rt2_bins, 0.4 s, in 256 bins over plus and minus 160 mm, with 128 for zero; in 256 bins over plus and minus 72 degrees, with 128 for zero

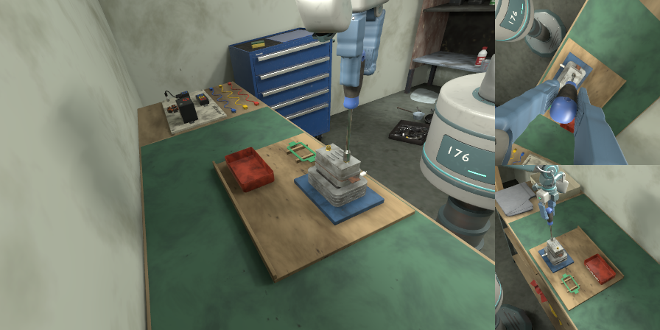R 516 -79 1163, -1 -1 -100, 98 21 -1, 32. Base. Camera 862 238 1317, -29 -77 -57, -87 46 -16

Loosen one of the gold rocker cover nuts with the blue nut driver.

0 119 134 128 129 127 214 207 128 128 128
